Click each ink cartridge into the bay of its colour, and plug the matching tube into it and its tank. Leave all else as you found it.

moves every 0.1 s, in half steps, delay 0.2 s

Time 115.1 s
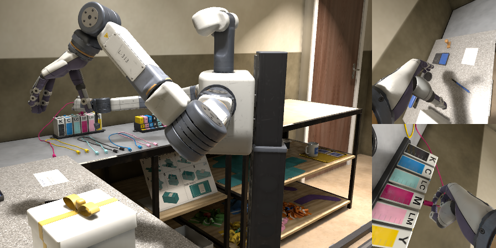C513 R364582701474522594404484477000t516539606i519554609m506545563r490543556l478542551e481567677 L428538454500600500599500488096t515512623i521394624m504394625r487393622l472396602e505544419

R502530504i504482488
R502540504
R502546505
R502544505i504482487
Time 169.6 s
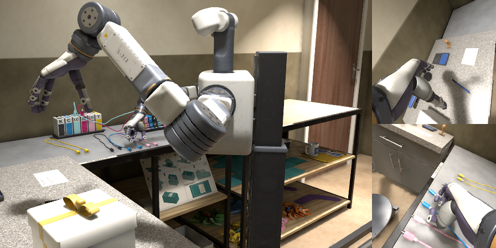C513 R446612634522595476425500434009t518530607i518565608m506543574r490540566l478539559e525559698 L428538455500600500599500488096t515512623i521394624m504394625r487393622l472396602e505544419

R500522500
R500514500
hold
hold
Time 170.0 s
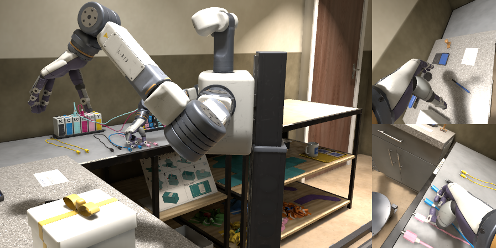C513 R446618634521595476425500434009t518530607i518565608m506543574r490540566l478539559e525561698 L428538455500600500599500488096t515512623i521394624m504394625r487393622l472396602e505544419

hold
Rt500499500
R500502500t500504500i501495500
R500504500
R500506500i501495500
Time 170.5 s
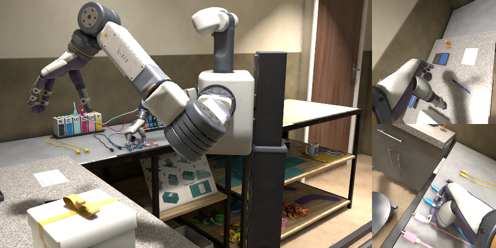C513 R446618634521595477425500434009t518530606i518565608m506543574r490540566l478539559e525561698 L428538455500600500599500488096t515512623i521394624m504394625r487393622l472396602e505544419

Ri500495500
Rt499502500i500495500
Ri500495500
Rt499503500i500495500
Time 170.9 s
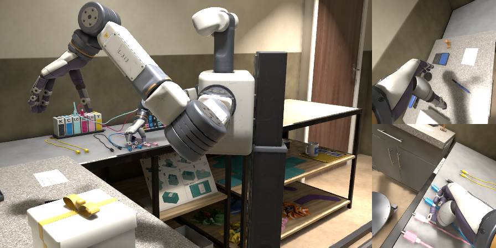C513 R446618634521595477425500434002t518534606i519559608m506543574r490540566l478539559e525561698 L428538455500600500599500488096t515512623i521394624m504394625r487393622l472396602e505544419

Ri501495500
Rt500499500i500499500
R502500501t500502498i500498498m500501500r500500499
R502492501t500507497i501493496m500500497r500500497l501500498
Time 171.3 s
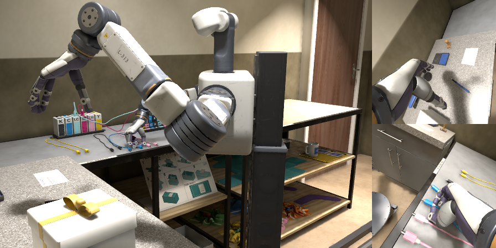C513 R446618634521595476425500434000t518535606i519554608m506543574r490540566l478539559e525561698 L428538455500600500599500488096t515512623i521394624m504394625r487393622l472396602e505544419

R500480500t501508497i502492496
R500470500t501504498i501495498m500500497r500500497l501501497
R500466500t500503499m500500497r500500497l501501497
R500466500m501500497
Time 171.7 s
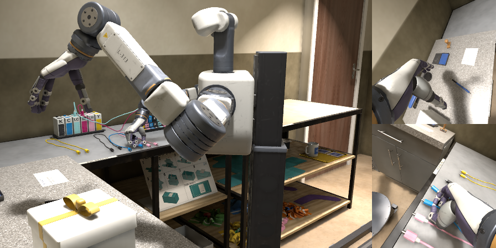C513 R446615634521595477425500434000t518537606i520553607m506543571r490540563l479539558e526560698 L428538455500600500599500488096t515512623i521394624m504394625r487393622l472396602e505544419

R500468500m501500497r500500497l500500498
R500476500m500500497r500500497l500500498
R500488500
Rt501504498m500500497r500501498l500501498
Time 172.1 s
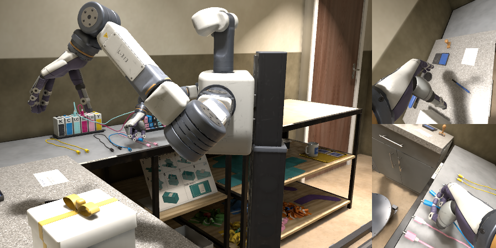C513 R446608634521595477425500434000t517536606i519553607m507543568r490540560l479540555e526558698 L428538455500600500599500488096t515512623i521394624m504394625r487393622l472396602e505544419

hold
hold
R491478504508504507500m500501499r500501499l500501499
R478456510517506514500
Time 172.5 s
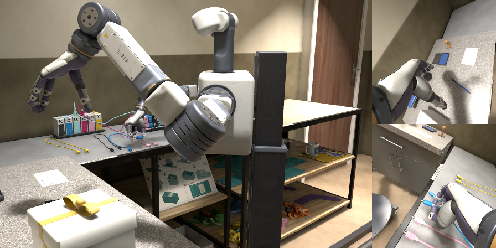C513 R446607634521595477425500434000t517536606i519553607m507543565r490541558l478541552e526558698 L428538455500600500599500488096t515512623i521394624m504394625r487393622l472396602e505544419

R453446526525508521500e482486499
R427450539532512525500e465490496
R411452548534514526500
R405454550536512525500t501505498r499501499
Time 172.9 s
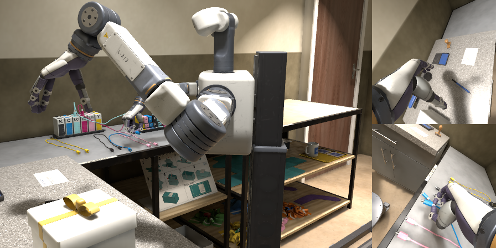C513 R438598638509599489422500438000t517536606i519553607m507544564r490542557l478542552e523556698 L428538455500600500599500488096t515512623i521394624m504394625r487393622l472396602e505544419

R404454551536512525500t501506498i501495498
R405456550536512525500t501507497i501494497m500501499
R404460551537512523500i501493496r500501499l500500499
R401464552540512523500t501509496i501492495
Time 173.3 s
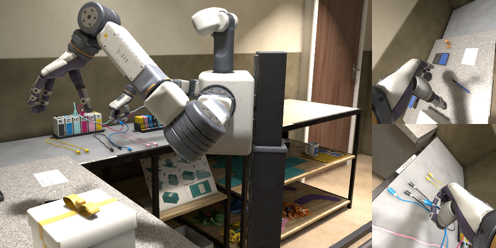C513 R417588650490598515416500446000t518536606i519553608m507544564r490542556l478542552e510557695 L428538455500600500599500488096t515512623i521394624m504394625r487393622l472396602e505544419

R399468553543514522500t501509495i502491495
R400470551541514521500
R400474551541512521500e438496467
R396478554544512520500e437496462
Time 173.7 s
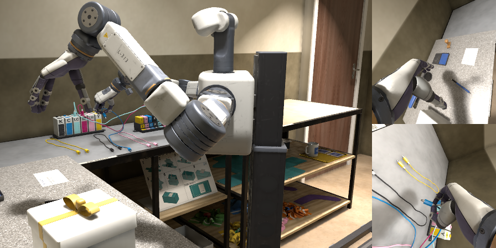C513 R396580662478587543411500454000t517537606i519553608m507545563r490543556l478542551e496557689 L428538455500600500599500488096t515512623i521394624m504394625r487393622l472396602e505544419

R396482554545512518500e433498455
R396486554545512518500e434502451
R394488553545512518500e431502443
R396492554546512517500e427498433
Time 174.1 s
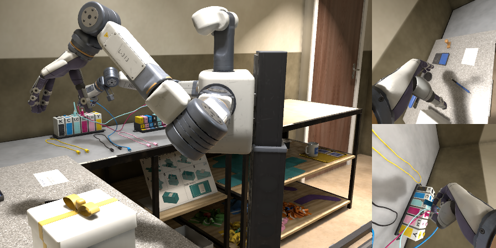C513 R373574675473566570407500463000t517537606i519553608m507545563r490543556l478542551e481556680 L428538455500600500599500488096t515512623i521394624m504394625r487393622l472396602e505543419

R405502550547514515500
R424516540546512512500
R454528520538508510500
R482534508528506507500
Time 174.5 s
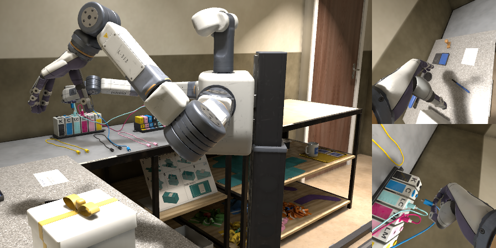C513 R352572686475537589404500473000t517537606i519553608m507545563r490543556l478542551e467556664 L428538455500600500599500488096t515512623i521394624m504394625r487393622l472396602e505544419

R496524502516504504500t501508497i501492496
R500512500t501505498i501495497
Rt501504499i501496498
hold
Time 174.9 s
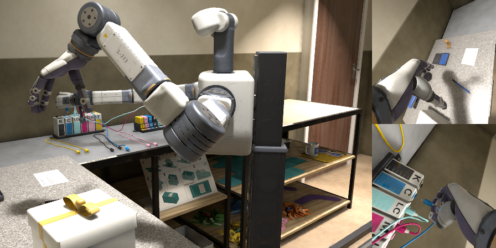C513 R348576689478520595403500478000t517537606i519553608m507545563r490543556l478542551e464560659 L428538455500600500599500488096t515512623i521394624m504394625r487393622l472396602e505544419

Rr500500501l501500501
Rm500500501
hold
R502502501
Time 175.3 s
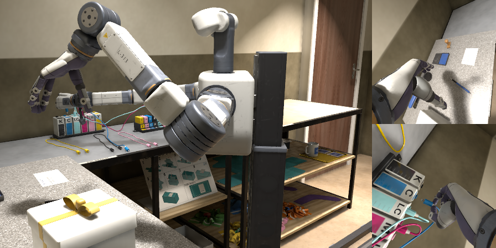C513 R348576688478520595403500477000t517536606i519553608m507545563r490543556l478542551e464560659 L428538455500600500599500488096t515512623i521394624m504394625r487393622l472396602e505544419

hold
hold
hold
hold
